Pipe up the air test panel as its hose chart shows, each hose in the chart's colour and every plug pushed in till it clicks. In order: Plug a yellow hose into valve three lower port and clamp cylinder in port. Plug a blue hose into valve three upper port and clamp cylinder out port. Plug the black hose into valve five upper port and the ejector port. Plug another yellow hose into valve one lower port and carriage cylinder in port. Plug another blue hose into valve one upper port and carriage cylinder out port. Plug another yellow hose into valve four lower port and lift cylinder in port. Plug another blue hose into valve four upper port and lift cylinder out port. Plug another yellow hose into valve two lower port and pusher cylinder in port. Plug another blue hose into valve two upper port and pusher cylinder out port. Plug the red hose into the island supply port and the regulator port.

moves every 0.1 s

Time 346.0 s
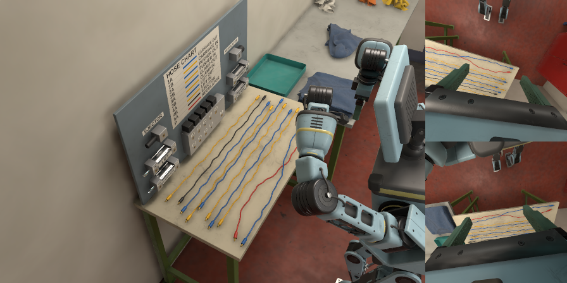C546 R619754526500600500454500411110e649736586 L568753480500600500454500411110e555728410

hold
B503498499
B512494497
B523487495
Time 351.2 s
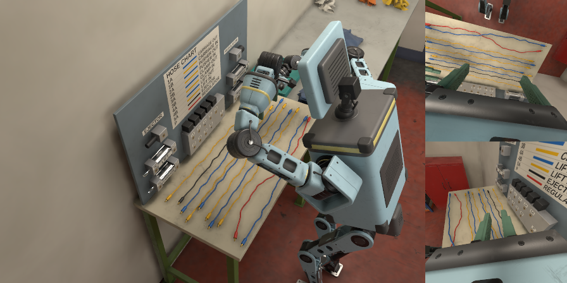C546 R536801610426537444434475571022e651790657 L538763540500600500447500415110e511744478

hold
hold
R493489505498504505500 L493507500500503501460e499501495
R484475510495509512500 L485514499500506501460e498501488
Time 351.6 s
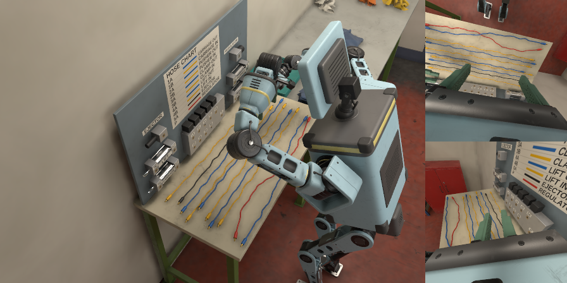C546 R534798611421532447439473574022e651790657 L536765540499600499444499417097e511744477

R479460517492514520500 L476523498500510501460e497501482
R478449524490517526500 L469529498499513502460e497501479
R484443532488518529500 L464534497498516503460e497503481
R490445535488519528500 L461537497497518504461e493511486
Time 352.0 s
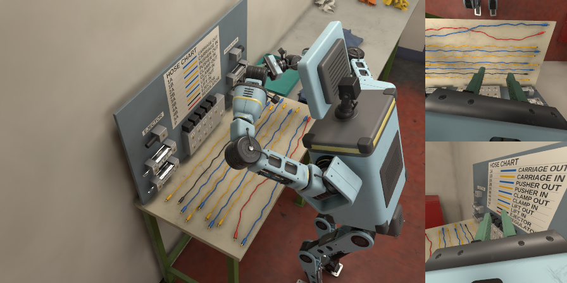C546 R525776622406491467471469590022e652791657 L522778539496600498428495431040e509745469

R497458536486520525500 L461537496496518504500e493512490
R501476537484521520500 L461538494494519505500e493513493
R499512536479522509500 L461539493493520505500e492516497
R497537534474523500500 L461537494492520505500e491519499
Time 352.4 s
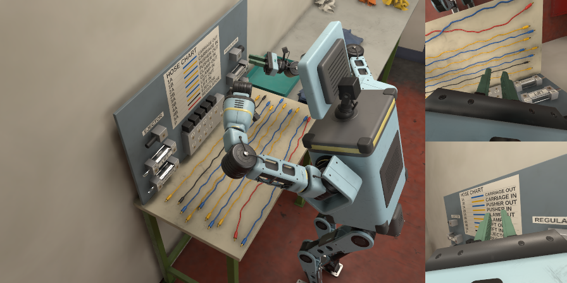C546 R525771638406467504508492599022e651787657 L505795537488599490412485455022e506752465

R497550532472523494500 L460537494491520505500e492518502
R499552528473523491500e482503500 L460537493489520506500
R502552525473523489500e479502499 L460537493488521506500
R505553522474524487500e477503499 L460536493487522506500
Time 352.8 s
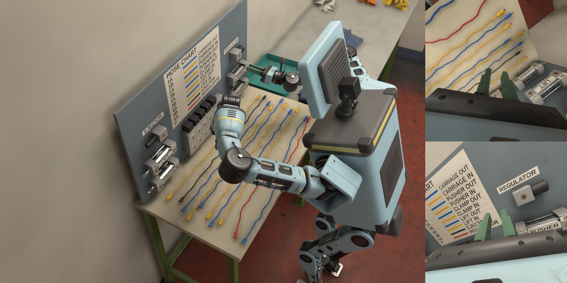C546 R525793650412489546542527587022e644789657 L487811533476595479404473488022e503759467

R507555519475525486500e472504498 L459537493485522506500
R509554517477525485500 L459536494484522506500
R511551515479526484500 L459534494484522507500
R513550514481528483500 L458534494483522507500
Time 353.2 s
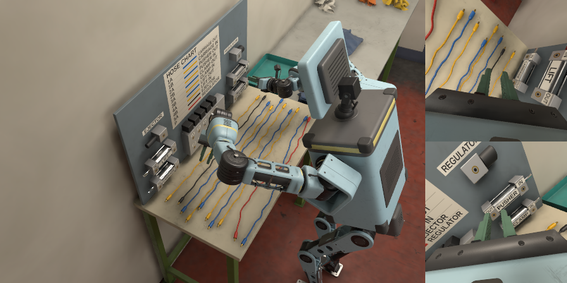C546 R530815658438526574577536552022e632791655 L469826530459585468410467527022e501766471

R514548513484529483500 L458534494482523506500
R513545513485529483500 L458534495482523506500
R511543513486531484500 L459533495481523506500
R508540512488532486500e458511481 L461532495482522506504
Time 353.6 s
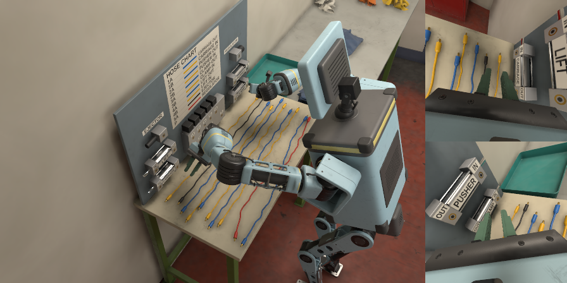C546 R535834664485552584598521504022e616797650 L451841527441571462428474564022e499774477

R504537512489530489500 L467527496485518505500
R501534512490528493505 L474522496489514503500
R501533513492523496500 L480521495493510502500
R501530515494516498500 L483521494e498521496
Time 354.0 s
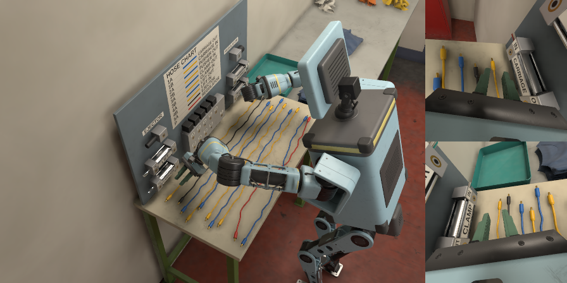C546 R536849670522562575593509465027e601803640 L440852525432563464442483580026e499781479

R503528518497509500497 L484520493e498523496
R505527520 L485521491
R506525520500500500500 L486519493
R507522517 L488517494
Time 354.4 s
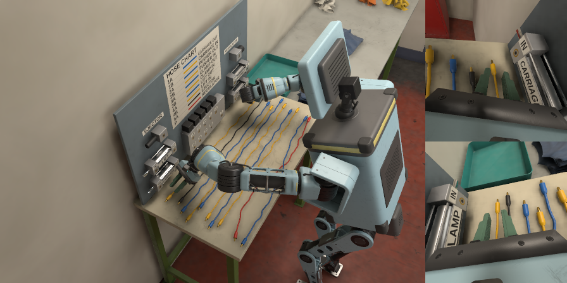C546 R539860678527564572591508459024e599808638 L433860521432563464442482579026e499789478

R504515511 L491512496
R502506505
R500500501
hold
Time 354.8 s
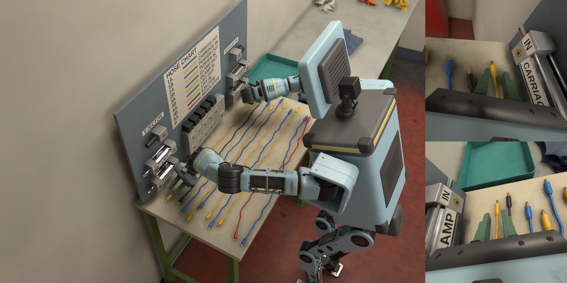C546 R539863680526564573591508460024e600809638 L432863521432563464442482579026e499791479

hold
R501503504 L497502498
R504507511 L493506495
R506510515 L491510493
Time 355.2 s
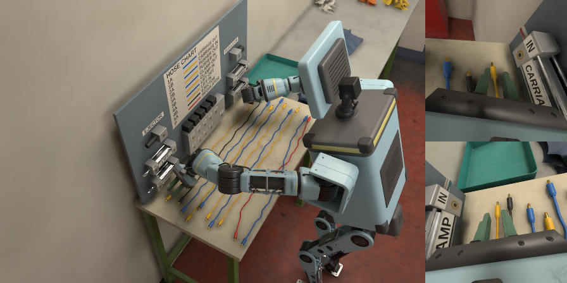C546 R541865683526564573591508460024e600810638 L430864519432563464442482579026e499792479

R506512514 L492512495
R504514511 L494512496
R502514507 L496511498
R501509503 L498508499
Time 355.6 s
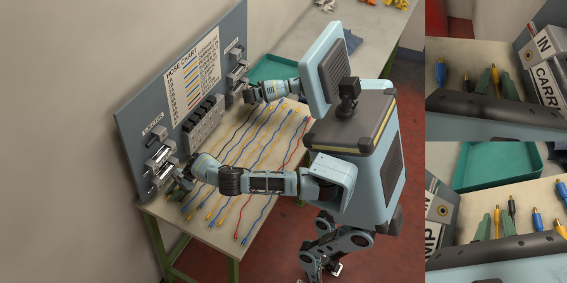C546 R542870687526564573591508460024e601812637 L427869518432563464442482579027e499796479

hold
hold
R500502500500500500476 L499502500500500500474
hold
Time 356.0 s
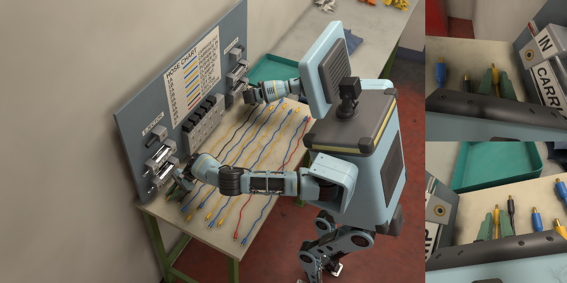C546 R542871687526563573591508460013e601813637 L427869517432563464442482579014e499796480

hold
hold
hold
hold
hold
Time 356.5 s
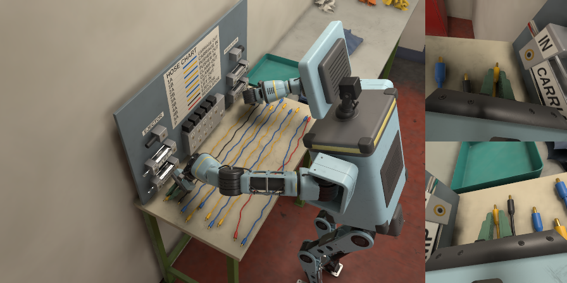C546 R542871687526563573591508460013e601813637 L427869517432563464442482579013e499796480

hold
R499490496 L505491501
R500479490 L513479502
R505472483500496500500 L524467503500502500500e496471484
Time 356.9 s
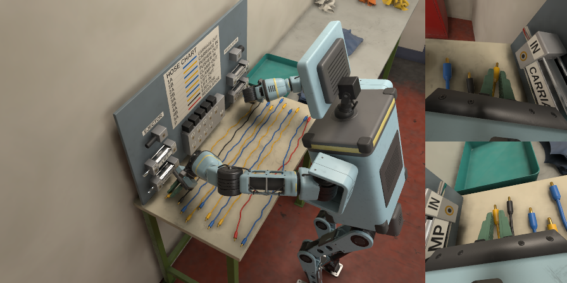C546 R542865684525564573592509461012e602811639 L431863518431563464442482580013e499793477

R510473478500492499500e523485519 L534463504500505500500
R511480483501487499500 L535459509499509500500
R508488490500483499500 L533456514499513499500
R507495495500482499500 L532458518499515499500
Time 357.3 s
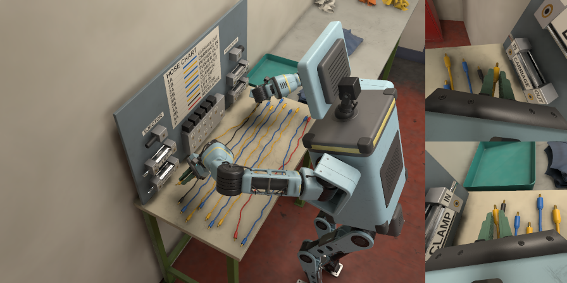C546 R546858678510563577598507482012e614806647 L446845523426563475456483588013e498779468

R506495498501482499500 L532460521500516500500
R504496500501481499500 L533466526500518500500e504477493
R503497501500481499500 L533474532499519499500e504481503
R502497502500481499500 L532485539499519499500e503488512
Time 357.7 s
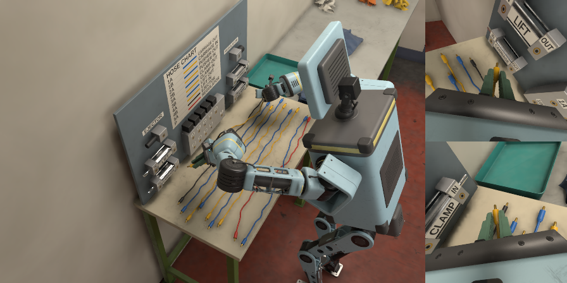C546 R548856677489563577599506510012e625803652 L460832535423563496481484597013e500769465

R501497503500481499500 L532494544500519500500e503491519
R501498503500481498500 L533500546500519500500e502497523
R501497503501481499500 L532502547499519500500e502500525
R501498502501481499500 L533503547499519500500e503500526
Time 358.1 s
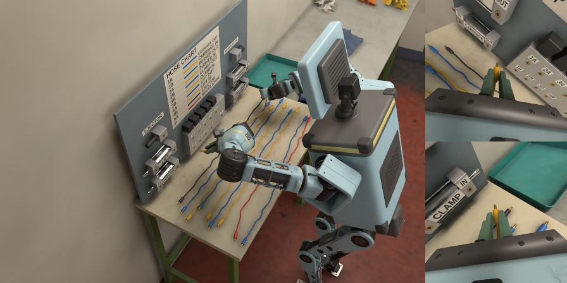C546 R549855679469563571592503538012e637800655 L474832556424563517510485598013e501767475

R499495503500482499500 L533501548500519500500e504500525
R499498504500481499500 L531507547500520499500e504505525
R498499504500481499500 L528512548500519500500e505507528
R496498505500481499500 L520521546500517500500
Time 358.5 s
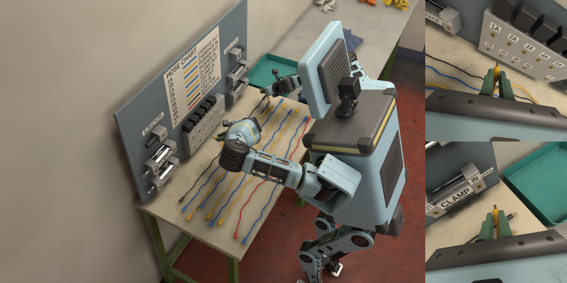C546 R548854680451564560578501563012e647797656 L487835577432563537537486592013e503769487

R493498507500481499500 L510531542500515500500
R487498510500482499500 L496536536500512500500
R481499512500483499500 L486535530500508500500
R477498514501486500500 L480526522500505500500
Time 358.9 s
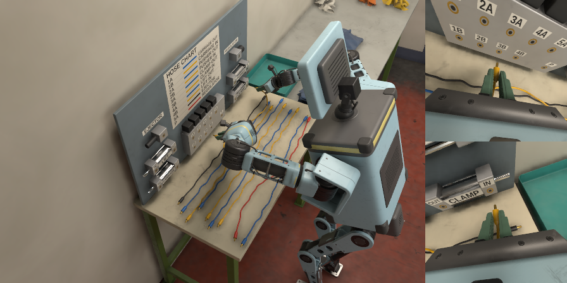C546 R541853685438564545559500581012e650796657 L485850593439564547551486585013e504779498

R478499514501490500500 L479517515
R486500508500494500500 L486508507501501500500
hold
hold
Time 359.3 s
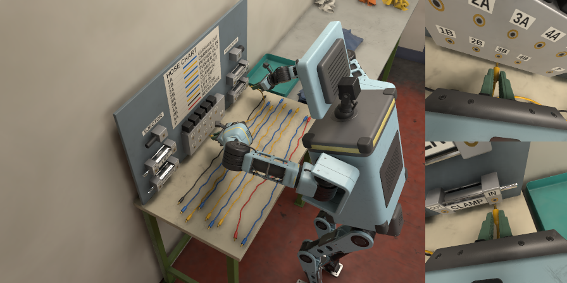C546 R536853688435564540553500585012e645795657 L480853595440563549553485584013e505784500

hold
L499500500
hold
R498501502 L497500501
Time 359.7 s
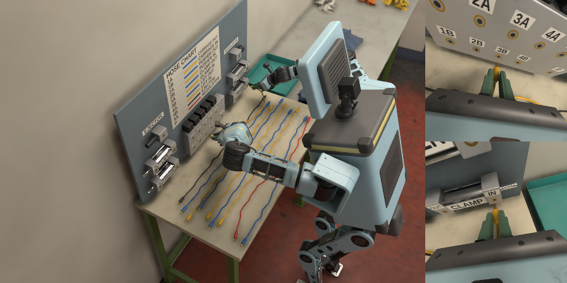C546 R536853688435564541553500585012e645795657 L480853595440563549553485584013e505784500

R494502505 L493499504
R491503506e488497500 L490498506
R490502507e489497499 L489499507
R490500506 L489499506
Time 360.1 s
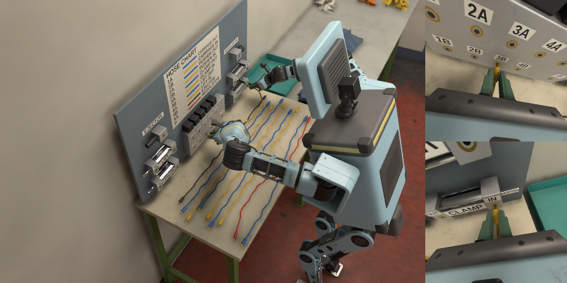C546 R532854691435564540553500585012e641795656 L476852598440564549553485584013e505784501

R491500506 L490500506
R490500507 L488500506
R488500508 L487500507
R488500508 L486500508
